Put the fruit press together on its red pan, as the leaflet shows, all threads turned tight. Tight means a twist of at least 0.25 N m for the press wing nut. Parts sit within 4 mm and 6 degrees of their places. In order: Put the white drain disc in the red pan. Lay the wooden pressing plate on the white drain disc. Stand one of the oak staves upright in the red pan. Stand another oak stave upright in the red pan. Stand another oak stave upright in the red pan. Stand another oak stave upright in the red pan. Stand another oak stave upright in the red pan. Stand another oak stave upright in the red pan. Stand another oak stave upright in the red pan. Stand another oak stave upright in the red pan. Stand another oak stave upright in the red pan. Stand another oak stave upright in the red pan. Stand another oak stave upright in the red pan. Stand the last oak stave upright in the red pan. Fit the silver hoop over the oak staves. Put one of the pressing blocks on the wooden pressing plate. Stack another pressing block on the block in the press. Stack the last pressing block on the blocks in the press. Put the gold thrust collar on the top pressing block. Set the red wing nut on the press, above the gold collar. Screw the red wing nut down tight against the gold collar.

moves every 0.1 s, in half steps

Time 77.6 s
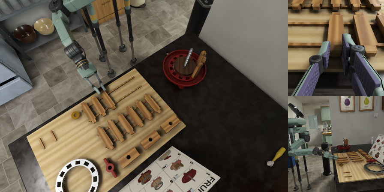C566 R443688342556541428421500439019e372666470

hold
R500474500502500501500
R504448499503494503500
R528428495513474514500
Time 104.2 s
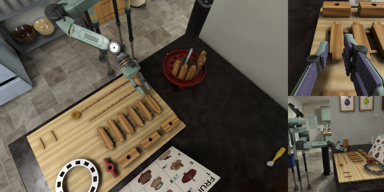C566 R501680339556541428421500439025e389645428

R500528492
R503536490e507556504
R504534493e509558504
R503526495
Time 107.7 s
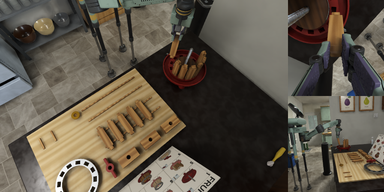C566 R543642393506599514407501537019e453604403

R583518563540562481500
R591516522532560481500
R588512479522552485500
R580510455513540489500
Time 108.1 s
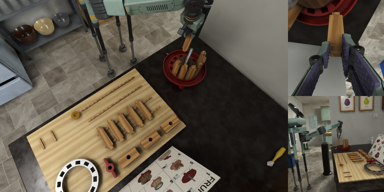C566 R560644396525593528427499569019e459609401

R572508444506534491500
R560508452502528494500
R537504468501518496500
hold
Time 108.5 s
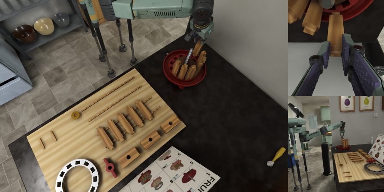C566 R570645388532591526439499579019e468610401

hold
R501502498498502499500
hold
hold
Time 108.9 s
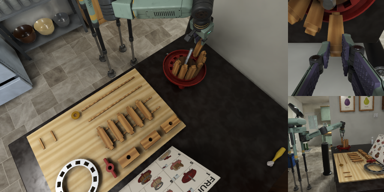C566 R570645388532591525440500580019e467610401

R502508494
R503516488
R503524488
R502524492
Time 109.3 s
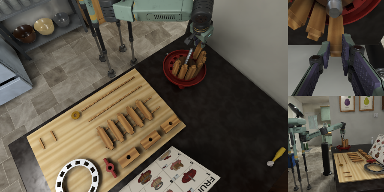C566 R571649386532591525439500580019e468612401

R499522496
R499518498
R500518500
R500518500
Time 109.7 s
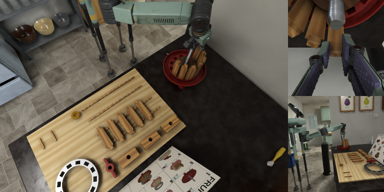C566 R571653386532591525440500580019e467614400

R500518500
R500516500
R500510500
hold
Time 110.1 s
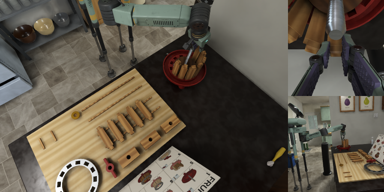C566 R571655386533591525440500580019e467615400

R500502500500498500500
hold
hold
R500504500500500500510
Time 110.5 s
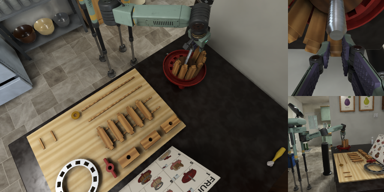C566 R571655386532591525439500579019e467615400

R500504500500500500506
hold
hold
hold
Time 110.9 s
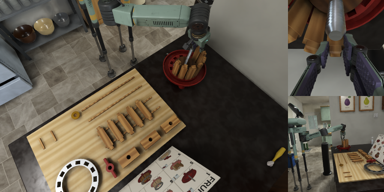C566 R571655386533591525439500579025e467615400

hold
R499476498499498504500
R492448492496494507500
R473416478486480515500
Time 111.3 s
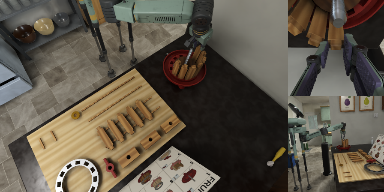C566 R570649385529593524436500577025e469612401

R452402463475464526500
R436398450465452532500
R425408445457448532500
R407438435446442532500
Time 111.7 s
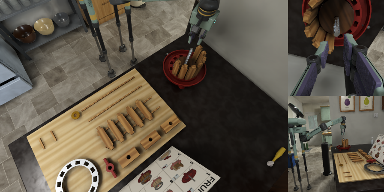C566 R556629375504600504414501552025e476598408

R395476427441438530500
R393522427442440524500e390494486
R398552432446444517500e368528476
R404570434450450510500e354558474
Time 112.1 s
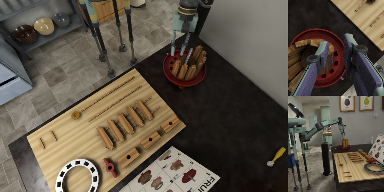C566 R535635360496593464401500512025e456595407

R406574439451454504500e350560490
R410574441455454499500
R408578441455454497500
R410576441457456491500
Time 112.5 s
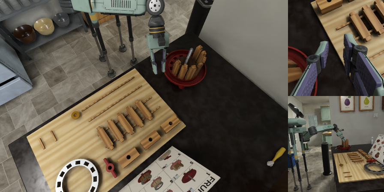C566 R516650348513576437402500480025e425608408

R414574442460456488500
R412574442460456486500
R414574442461458484500
R416578443464460480500e392620583
